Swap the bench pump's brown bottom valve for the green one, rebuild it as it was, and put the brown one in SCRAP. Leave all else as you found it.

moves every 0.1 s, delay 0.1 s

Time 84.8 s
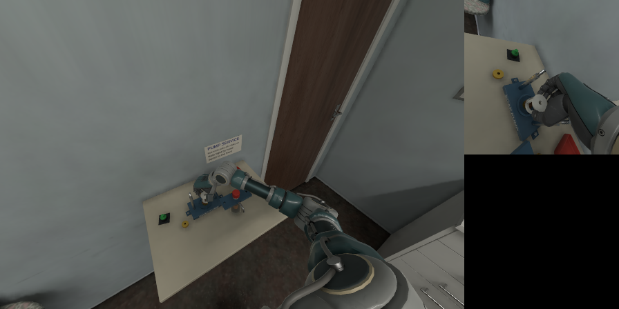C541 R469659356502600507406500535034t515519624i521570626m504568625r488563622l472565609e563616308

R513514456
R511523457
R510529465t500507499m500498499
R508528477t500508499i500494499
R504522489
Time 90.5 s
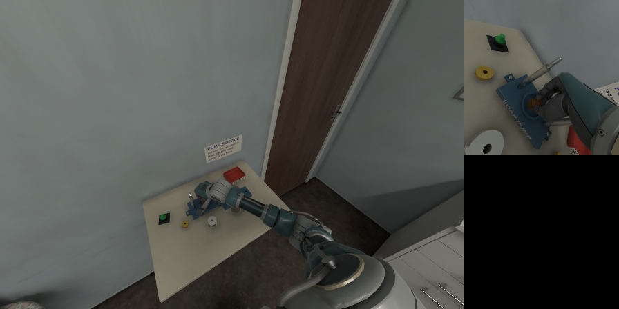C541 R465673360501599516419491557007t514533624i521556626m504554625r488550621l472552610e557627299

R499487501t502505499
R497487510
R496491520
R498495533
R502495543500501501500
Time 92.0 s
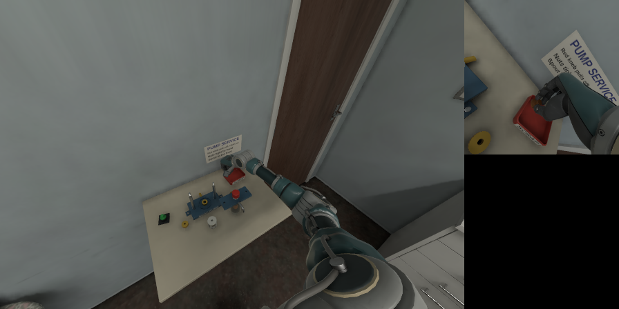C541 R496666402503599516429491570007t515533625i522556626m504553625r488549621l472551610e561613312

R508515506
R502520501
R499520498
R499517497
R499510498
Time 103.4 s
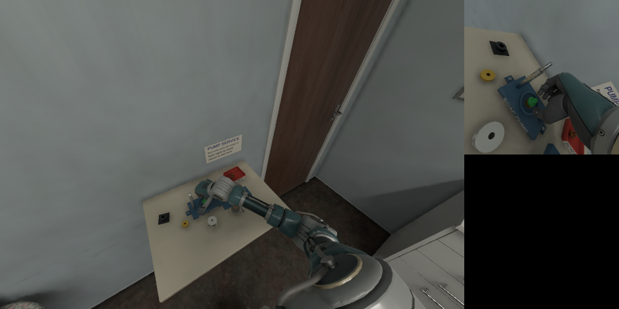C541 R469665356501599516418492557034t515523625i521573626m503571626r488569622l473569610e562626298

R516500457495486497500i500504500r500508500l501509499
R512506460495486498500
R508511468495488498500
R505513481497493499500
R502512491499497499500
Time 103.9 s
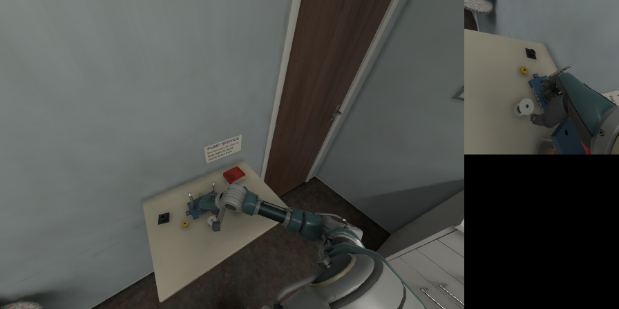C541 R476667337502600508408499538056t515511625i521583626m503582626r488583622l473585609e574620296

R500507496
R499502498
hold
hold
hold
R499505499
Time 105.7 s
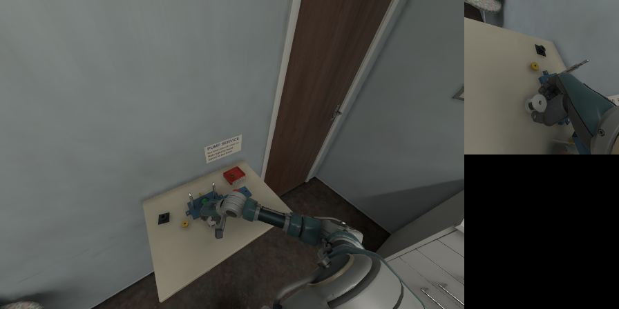C541 R477675335503600507407500536044t515518625i521577626m504577626r488578622l473579609e574622294

Rt500504500i500494500m500495500r500495500l500495500
Rt500505500i500494500m500495500r500496500l500495500
Rt500500499i500499500m500495500r500496500l500495500
Rm500497500r500496500l500495500
Rt501507499i499496499m500499499r500495500
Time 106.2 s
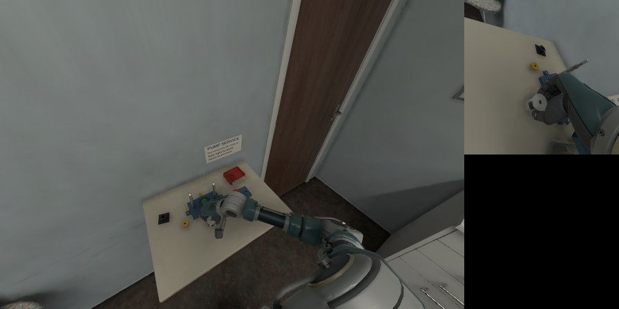C541 R477675335503600507407500536036t515520625i521572626m504570626r488570621l473570609e574622294

Rt501510499i499495499
R500499499t501508499i500496499m500500499
R499492500t500506499
R498483504i500495499m500498499
R495473514
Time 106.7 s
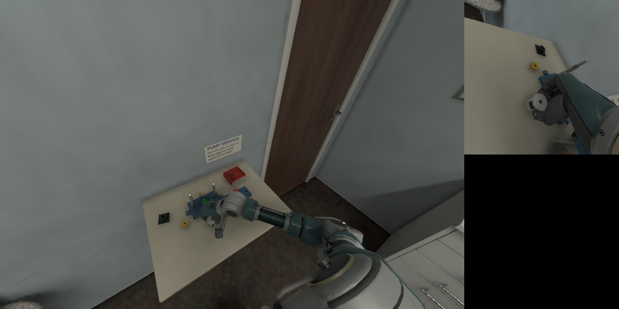C541 R476673335503600507407500536035t515522624i521572625m504571625r488565621l473567609e574621295

R492469525t500506499
R488471535m500498500
R486477540
R483486538t500507499
R481494531
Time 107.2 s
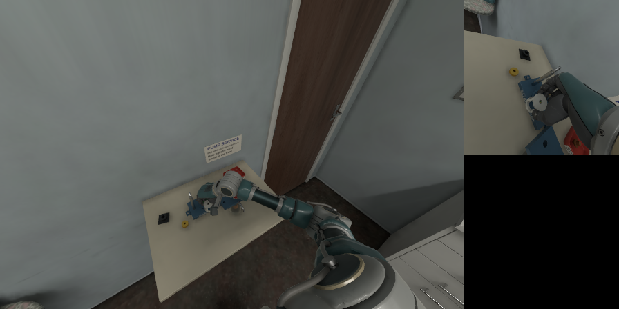C541 R472661349503600507407500536035t515521624i521572625m504570625r488565621l473567609e567618304

R484504519t500508499i500494499
R488510509
R494514502
R498514500m500497499
R500510499
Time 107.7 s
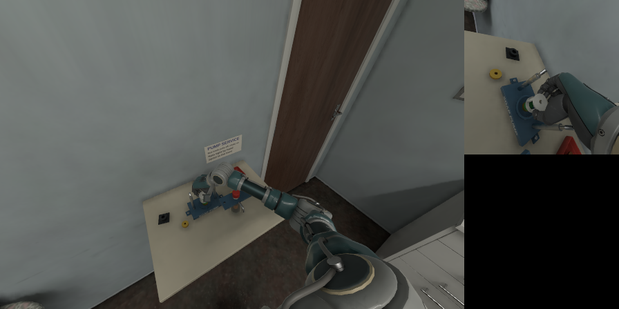C541 R466663359503600507407500536034t514522624i522571625m504570625r488565621l473567609e558619308

hold
hold
R499499498
hold
hold
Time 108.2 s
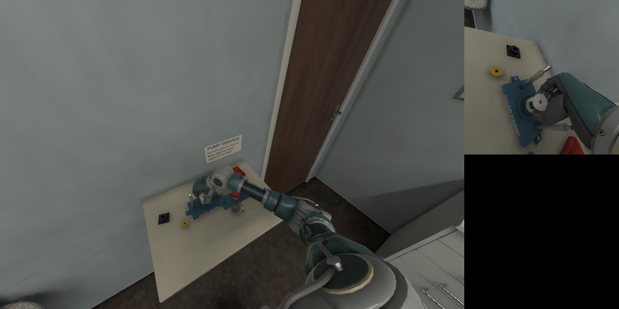C541 R466666359503600507407500536034t514522624i522571625m504570625r488565621l473567609e557620308

hold
R500499499499500500500
R499499499498500500500
R499500500498500500500
R499503499
R500505498
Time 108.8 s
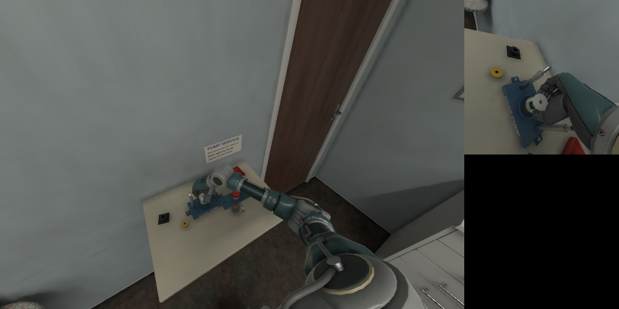C541 R465666360502600505407501536034t514522624i522571625m504570625r488565621l473567609e557619308

R500505498
R500505499
R500505499
R500505498
R500499499
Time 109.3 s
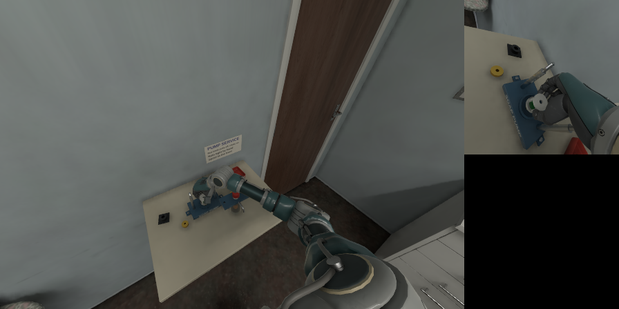C541 R465668360502600505407501536034t514522624i522571625m503570625r488565621l473567609e556620308

R500498498
hold
hold
R500499499
hold
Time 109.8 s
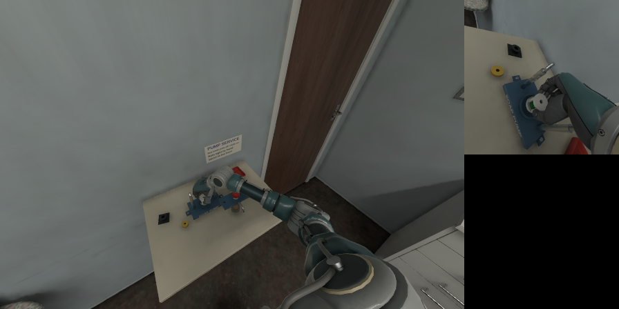C541 R465668359503600504407501536033t514522624i522571625m503570625r488565621l473567609e557620307

hold
R499500499
R498500500
R498500499
R498501497
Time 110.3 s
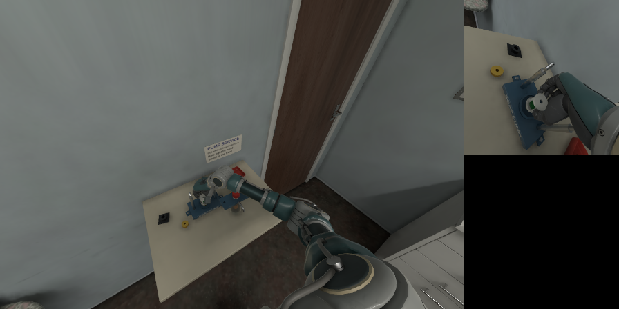C541 R465668360503600504407501536033t514522624i522571625m503570625r488565621l473567609e556620308

R499501496
R500501496
R502501496
R503501497t502508499i499496499m501497499
R502500499
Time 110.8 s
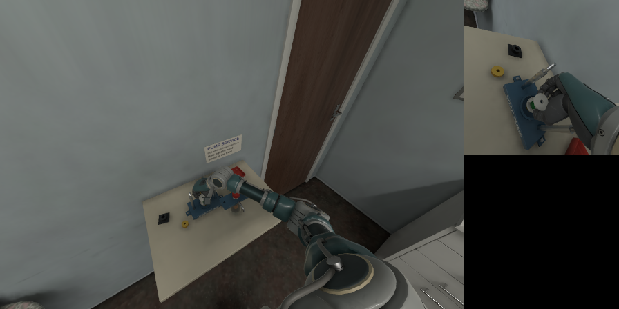C541 R465669359503600504407501536032t514522624i522569625m503570625r488565621l473567609e557620307

R501499501
R500500502
R499500502
R497500500
hold
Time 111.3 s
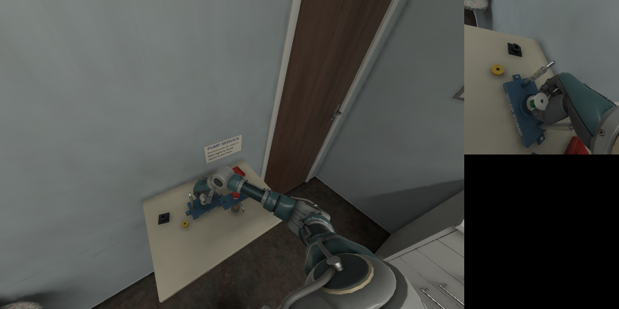C541 R466669360503600504407501536031t515523624i521569625m504570625r488565621l473567609e557620308

hold
R498500498
hold
R499499498
R499499498
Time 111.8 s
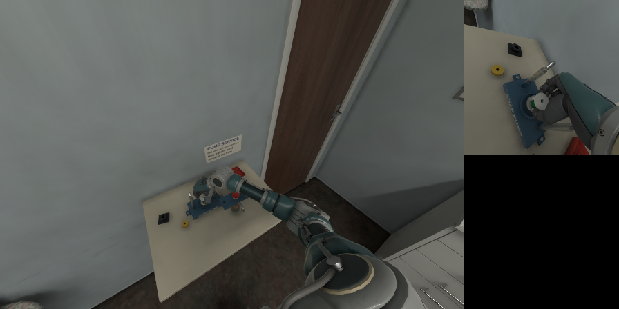C541 R465669360503600504407501536031t515523624i521569625m504570625r488565621l473567609e556620308

hold
hold
R499501499
R499503499500499500500
R499504499
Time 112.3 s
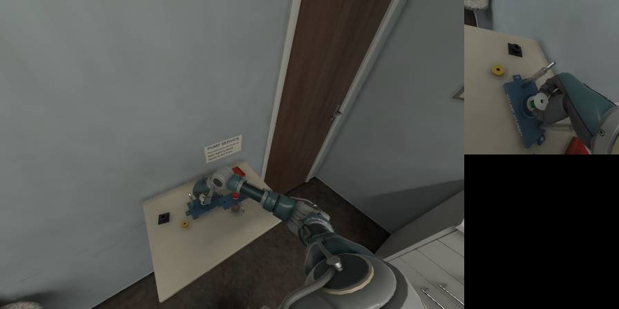C541 R465669360503600504407501536031t515523624i521569625m504570625r488565621l473567609e556620308

R499505499
R500506498
R500506498t499506499
R500499499
R500497498
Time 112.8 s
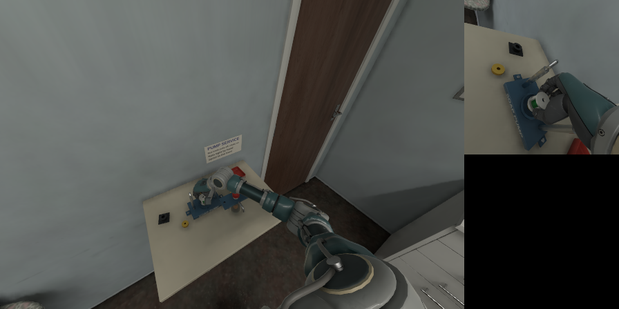C541 R465671360503600504406501535031t515524624i521570625m504570625r488565621l473567609e556621308

hold
hold
Rt501507499i499496500m500497500r500499500l500499500
hold
Rt501506499
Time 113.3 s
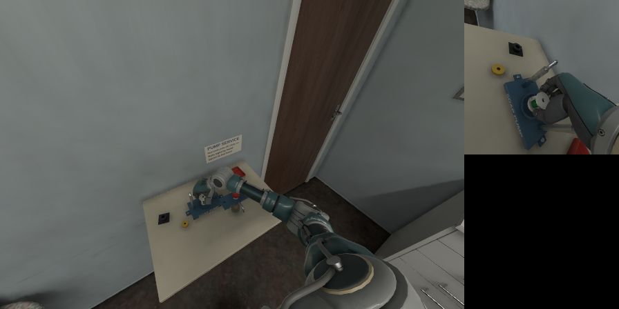C541 R465670360503600504406501535031t514524624i521569625m504570625r488565621l472567609e556620307

R501498497501500502500t500504499i500497499
R502497496502500504500
R503499497502500503500t500505499
R501502498
R499504499
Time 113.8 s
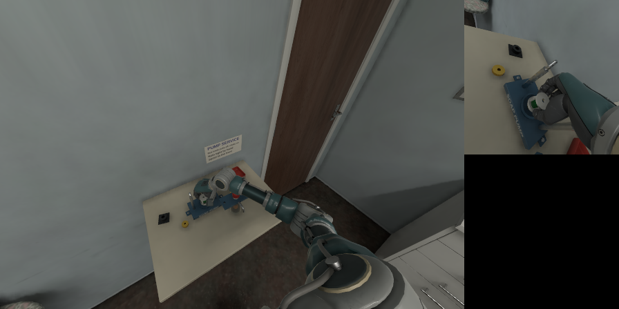C541 R466670359499600506406497535031t514523624i521569625m504569625r488564621l472566609e559621306

R499505499
R500504499
R500504498
R500504498
R500504498
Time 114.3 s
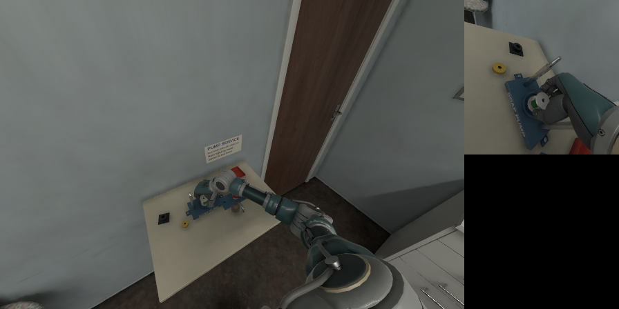C541 R466672359499600506406497535030t514523624i521569625m504568625r488564621l472566609e558621305

hold
R500501499
R500501499500500501500
Rt501506499r500499500l500499500
Rt501507499i499497500
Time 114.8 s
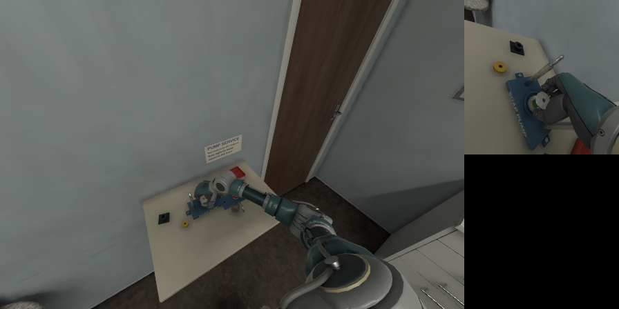C541 R466673359499600506406497535030t514523624i521568625m504568625r488564621l472566609e558622305

R500500499500500500500t501506499
Rt500502500i500499500
R499499499t500499500i500500499m500501500r500501500l500501500
R499498499t500498500i500501500r500502500l500502500
Rt500498500i500502500m500502500r500503500l500503500
R500498499t500497500i500503500m500503500r500504500l500504500
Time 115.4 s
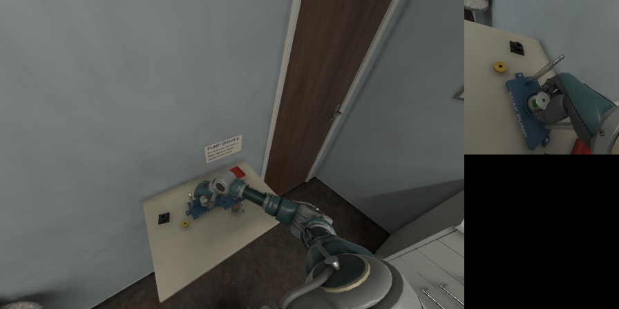C541 R466673359499600506406497535031t514522624i521569625m504568625r488564621l472566609e558622305

R500497499t500496500i500506500m500506500r500506500l500506500
R500490499t500491500i500513500m500514500r500513500l500515500
R500480499t501487500i500521500m501520500r500515501l500519500
R501470500497502503500t501483500i499527499m501525499r500517501l500518499
R502462500493504507500t501484500i499526497m501525497r500519500l500513498
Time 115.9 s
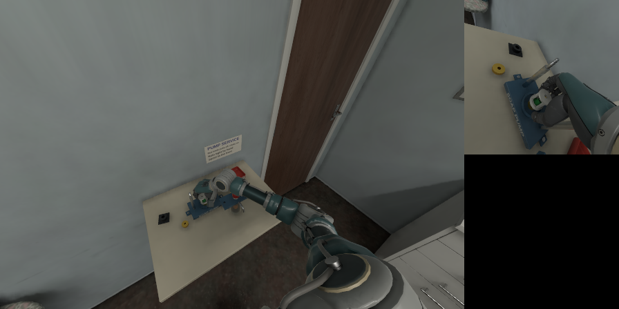C541 R466669359499600507406497535053t514514625i522582625m504581625r488577621l472581609e559621306

R507459503489506510500i499519497m501519497
R512459506488507512500i500502500m500504500l500505498
R518462509487507513500i500491502m500493502
R523466511487508513500i500488503m499490503
R529471514487508512500
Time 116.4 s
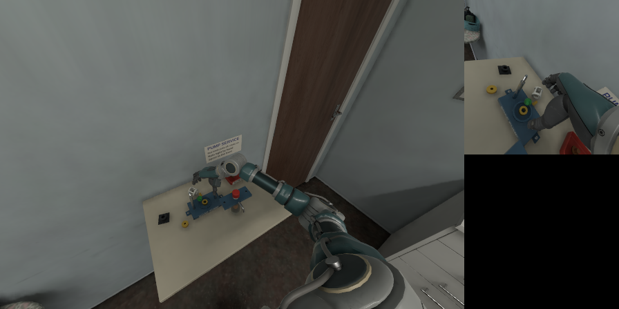C541 R470649361481598490412488546090t515498625i521603624m504602624r488596621l473594607e566615308

R533476515487508512500
R537482515487507512500m500499500
R539488515488508512500i500499500
R541494514488508512500
R542499512487508512500
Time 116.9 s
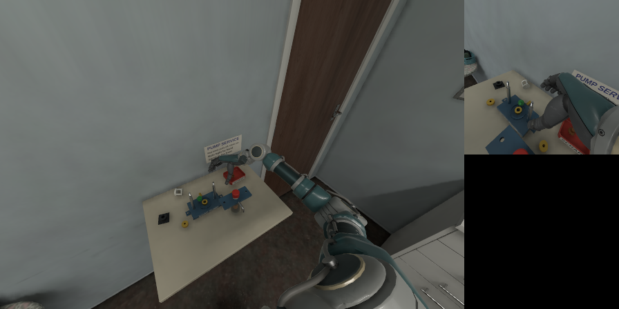C541 R486637369457586473424482562083t515498625i521596626m504596626r488596621l473594607e576611304

R542505509487508513500
R542511507488508512500
R540517503487507512500
R538521500487507512500
R535527495487508512500
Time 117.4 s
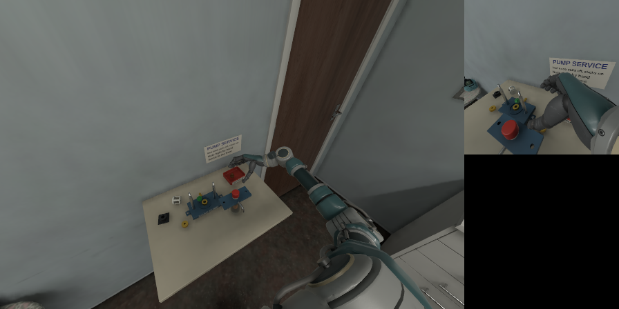C541 R507640373435567463438482576082t515498625i521595626m504596626r488596621l473594607e581614296

R532530491488508512500
R527534487488508512500
R521536484487507512500
R512537480487507512500
R503536477488507512500e490516482
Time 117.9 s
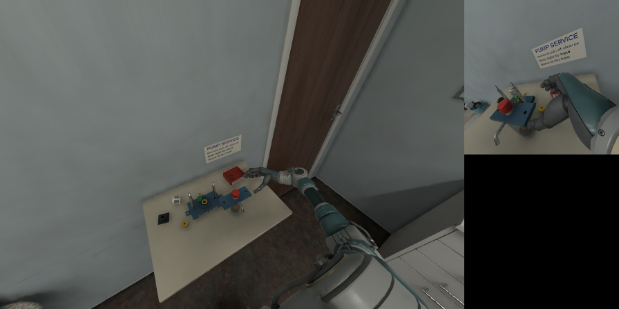C541 R522655369417541461453488588082t515498625i521595626m504596626r488596621l473594607e579622287

R492530476489507511500
R484522478489507510500
R480512483492505508500
R482505488495503505500
R489501494
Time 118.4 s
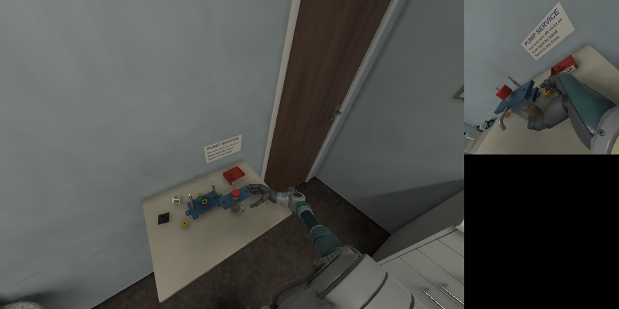C541 R517667359407517467466498594082t515498625i521595626m504596626r488596621l473594607e573631277

R496500497
R499499498500500500500
hold
hold
hold
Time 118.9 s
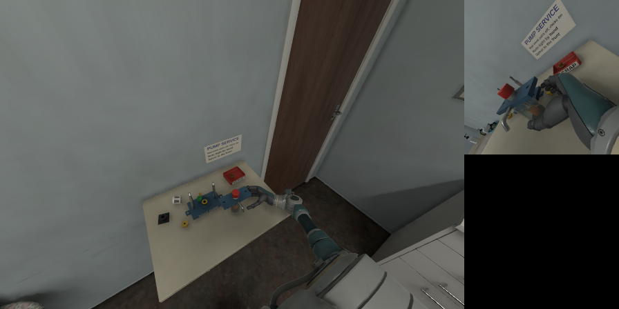C541 R514668358407514467467500594082t515498625i521595626m504596626r488596621l473594607e572632275

hold
Rt500499500i499503500m500489498r500496500
Rt500495500i497506500m500467487r500476495l501488503
Rt500492499i496509499m502452464r501452476l505459496
Rt500492498i496507498m502461457r502450452l506445471
Rm502480466r502469455l504459451
Rt500497499r501491469
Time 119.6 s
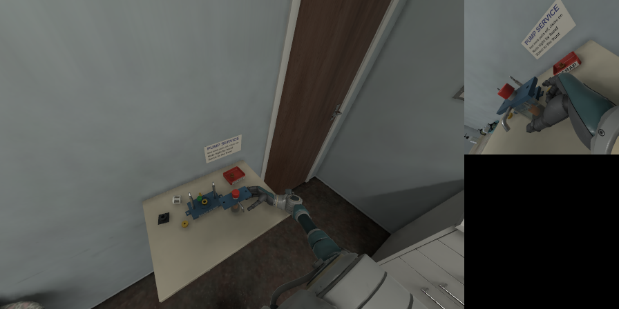C541 R514668358407514467467500594070t515491624i517603625m505549594r489549599l478553604e572632275

Rm500498493l499502480
Rm500500495r500500495l500502494
Rl500501497
R501497499501500498500t500512502i499495501r500500498l501500497
R503492500502500495500t500517502i499489501
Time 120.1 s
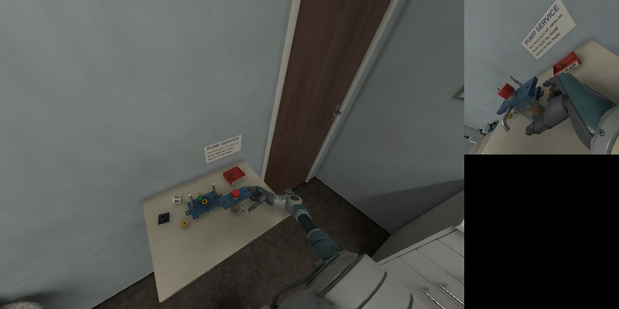C541 R514668358407514467467500594071t515488623i516603625m506543575r490540567l478539561e572632275

R505484501504499491500t500516501i500488500
R506476501505498487500t500512500i500493499
R506472500506498483500t500511500i500493499
R504470500507498482500t500513500i500489500
R501470499507499481500t500513500i500499500e535466505
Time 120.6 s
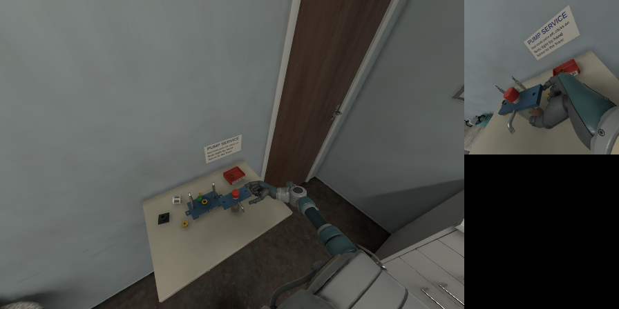C541 R517660358412533467465500594043t515508624i515590625m506544574r490540566l479539560e583625274

R497471499506500481500t500510500i500503500
R495471498506501481500t501500500i500496500
R493473497506501481500t500501499i500489499m500500497r500500497l500500498
R491473497506500481500t500499500i500499500m501500500r501500500l501500500
R489474497505500481500t500503500i500498500r500500501
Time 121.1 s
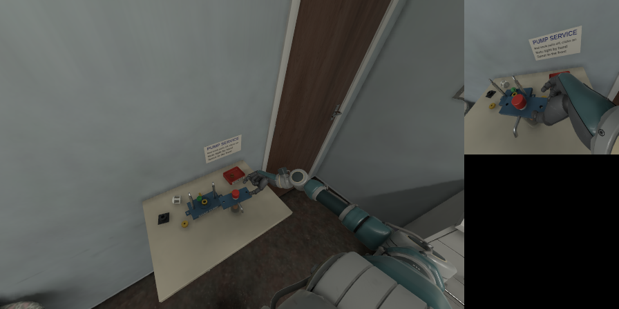C541 R517646359432568473465502594028t515518624i515579625m506544573r490540565l478539559e602598281

R486474496505500482500t500503500i500495500m500500502l500500501
R483474496505500482500t500503500i500488500e503448529
R481477495505499482500t500504500i500488500e496470524
R480479496505500483500i500495500e490499518
R476485495503502488500t499500500
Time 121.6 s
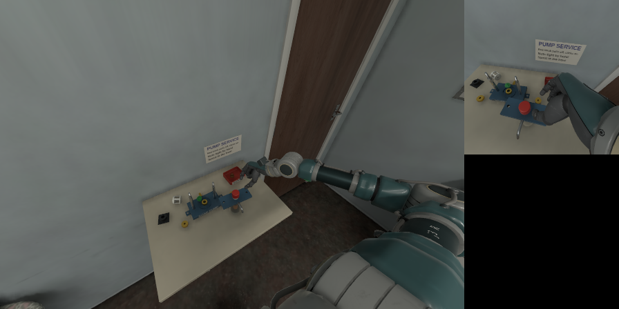C541 R512636358456588480465504594021t515522624i515572625m506544574r490540566l478539560e605577293

R471492495501505494500t500504499i501495499m500500499r500500499l501500499
R466498494500509498500t500501500i500498500m500500499r501500500l501500500
R462500493500514500500t500503500i500497500r500500499
R461501492500518500500t500506499i500495499m500500497r500500497l500500498
R462501493499520500500t500501500i500499500m500500501r499500500l500499500
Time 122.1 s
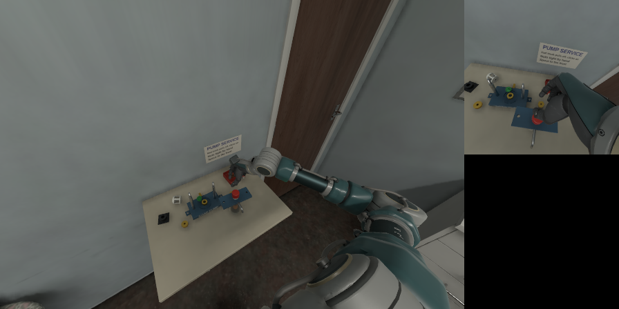C541 R495632356464593489482505598015t515526624i515568625m506543573r490540566l479539559e588602300

R465501495499520500500t500499500i500501500r500500501l500500501
R467502496500520500500
R469504498500520500500
R471506500501520502500
R473510502503519504500
